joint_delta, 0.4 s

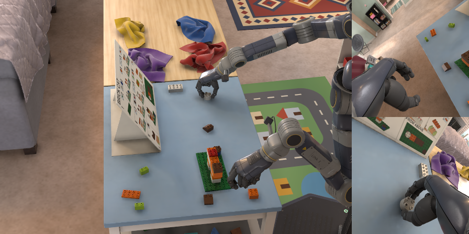R joints 37 57 -93 61 38 -41 39, 622 -182 779, 0 0 -100, 100 7 0, 28, tips 15 23 124, 24 66 125, 6 66 125, -10 40 66, -21 39 60. L joints 106 22 -68 131 22 -99 8, 328 415 963, 1 0 -100, -86 -50 -1, 43, tips 15 -18 124, 23 -75 125, 7 -76 125, -10 -41 66, -21 -39 60. Torso joints 604. Base. Camera 182 1436 2138, 26 -70 -66, -94 -33 -1

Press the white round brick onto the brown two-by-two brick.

R511509508536499467510482t501520495i499493498m500490496r500500495l501501496 L501500500500500500500501t500500500i500500500r500500500l500500499 B500500500
